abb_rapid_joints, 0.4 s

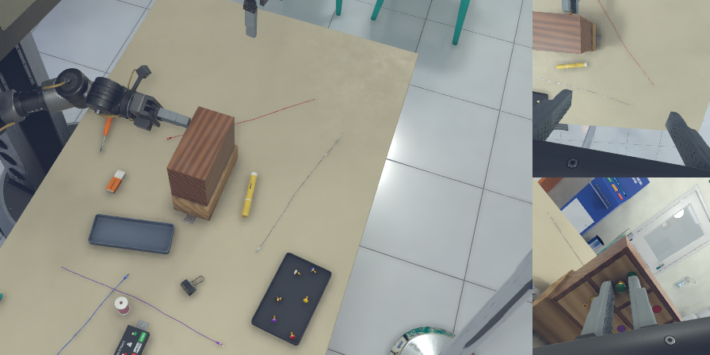R joints -8 -7 -45 107 35 -7 95, 494 7 149, 99 15 -1, 7 -38 92, 18. L joints 128 6 -129 68 -74 48 145, 610 167 419, 0 0 -100, 0 100 0, 110. Torso joints 755. Camera 1050 -713 1388, -22 47 -86, 88 47 3
T_ROB_R: MoveAbsJ [-7.8,-7.2,-44.8,106.6,35.1,-7.5,94.8], vmax, fine, tool0;
T_ROB_R: g_MoveTo 18.2;
T_ROB_L: MoveAbsJ [128.2,6.2,-129.5,67.9,-74.3,47.7,144.7], vmax, fine, tool0;
T_ROB_L: g_MoveTo 110.0;
Set_torso [754.9];

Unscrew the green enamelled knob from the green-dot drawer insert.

T_ROB_R: MoveAbsJ [-8.0,-7.4,-44.6,107.2,35.1,-8.3,146.5], vmax, fine, tool0;
